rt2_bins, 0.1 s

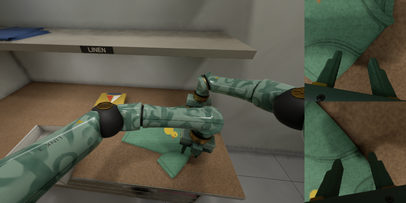R 643 -170 40, 1 5 -100, -20 -98 -5, 41. L 429 -121 41, 1 6 -100, -20 -98 -6, 43. Base. Head 6 40. Camera 178 8 516, 76 7 -65, 10 -100 0

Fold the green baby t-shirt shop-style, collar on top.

0 128 128 127 128 128 128 159 128 128 127 128 128 128 156 128 128 128 128 128
